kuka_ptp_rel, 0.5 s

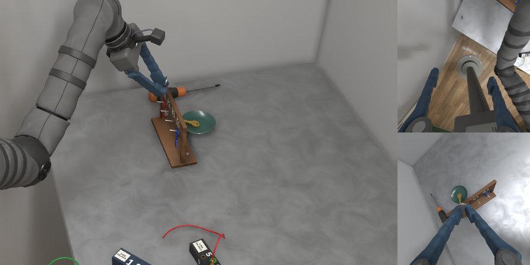R joints 42 -9 0 89 98 134 11, 672 -271 156, 38 -38 -84, -90 -37 -24, 6. L joints 164 -4 -147 103 -27 73 172, 415 22 379, 0 0 -100, -40 -92 0, 124. Camera -382 -872 1069, 69 32 -65, 47 -88 6

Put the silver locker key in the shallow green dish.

R: PTP_REL {A1 11.98, A2 3.00, A3 11.27, A4 -20.59, A5 12.72, A6 -11.35, A7 23.13}
R: GRIP(0.4)
